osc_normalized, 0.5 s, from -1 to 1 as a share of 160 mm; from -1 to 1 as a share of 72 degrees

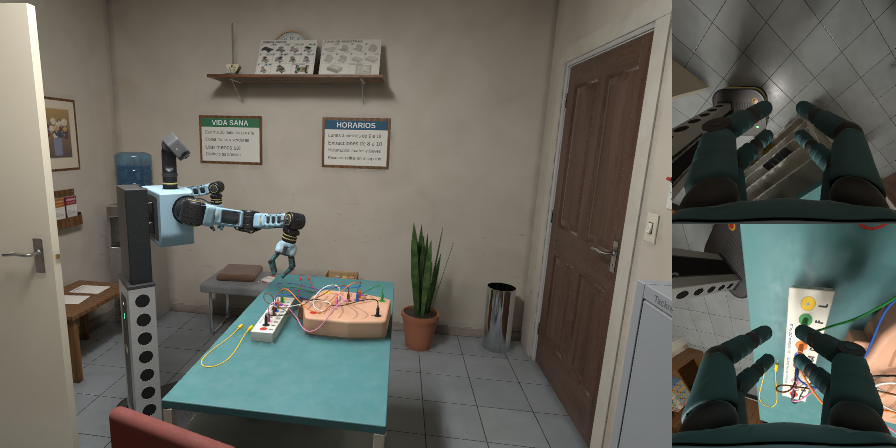R 342 -456 161, -24 12 -96, 74 -62 -26, 23, tips 18 -20 131, 19 19 131, -19 19 131, -19 -19 131. L 372 318 207, 0 10 -100, 100 -1 0, 24, tips 19 20 131, 19 -20 131, -19 -20 131, -19 21 132. Base. Camera -468 -1940 693, 58 79 -19, 81 -59 2

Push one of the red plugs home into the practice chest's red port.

[0.072, 0.236, 0.023, 0.100, -0.024, 0.073, 0.58, 0.000, 0.000, 0.000, 0.000, 0.000, 0.000, 0.000, 0.000, 0.000, 0.000, 0.000, 0.000, 0.000, 0.002, 0.000, 0.000, 0.000, 0.000, 0.58, 0.000, 0.000, 0.000, 0.000, 0.000, 0.000, 0.000, 0.000, 0.000, 0.000, 0.000, 0.000, 0.000, 0.000, 0.000]
